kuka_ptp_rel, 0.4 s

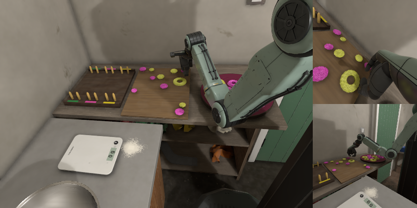R joints 60 19 101 -7 -85 9, 378 -528 57, 0 0 -100, 33 -95 -1, 13, tips 22 34 129, 23 79 131, 8 53 90, -13 48 80. Torso joints 663. Base. Camera 251 389 642, 24 -72 -66, -97 -25 -8

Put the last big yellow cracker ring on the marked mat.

PTP_REL {A1 -2.38, A2 0.44, A3 -4.82, A4 -1.51, A5 4.07, A6 2.66}
GRIP(12.9)
